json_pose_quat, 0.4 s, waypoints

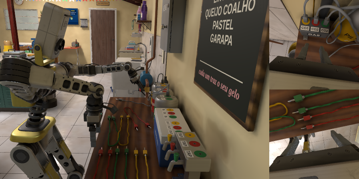R 344 -291 102, 0 0 -100, 0 -100 0, 110. L 583 457 105, 57 0 -82, -9 -99 -6, 38. Base. Camera 490 -1087 553, 2 96 -28, 100 -1 2
{"right": {"position": [0.344, -0.291, 0.102], "rotation": [0.000, -1.000, 0.000, 0.000], "gripper": 0.110}, "left": {"position": [0.583, 0.457, 0.105], "rotation": [0.016, -0.953, 0.052, -0.297], "gripper": 0.038}, "base": [0.000, 0.000, 0.000]}

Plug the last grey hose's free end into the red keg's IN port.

{"left": {"position": [0.482, 0.451, 0.109], "rotation": [0.028, -0.990, 0.112, -0.074]}}
